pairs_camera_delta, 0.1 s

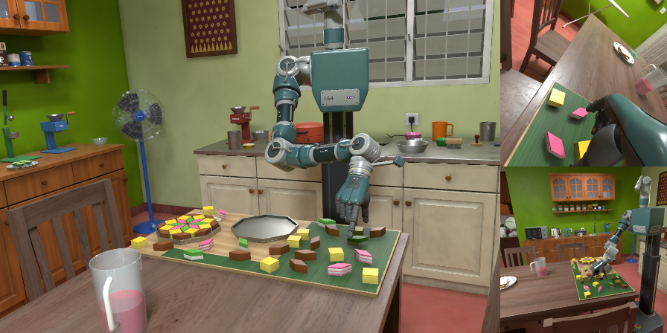R 296 164 1155, 8 97 24, -57 24 -79, 72, tips 15 -12 123, 15 106 124, 6 44 75, -10 41 66, -21 39 60. Base. Camera 1302, -6 -97 -22

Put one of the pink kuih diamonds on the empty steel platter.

position x=+6 y=-2 z=-1 rotation rx=-0.6 ry=+0.0 rz=+0.1 grip=-1 thumb thumb_x=+0 thumb_y=+0 thumb_z=+0 index index_x=+0 index_y=+0 index_z=+0 middle middle_x=+0 middle_y=-1 middle_z=+0 ring ring_x=+0 ring_y=+0 ring_z=+0 little little_x=+1 little_y=+0 little_z=+0 | base forward=+0 left=+0 turn_left=+0.0
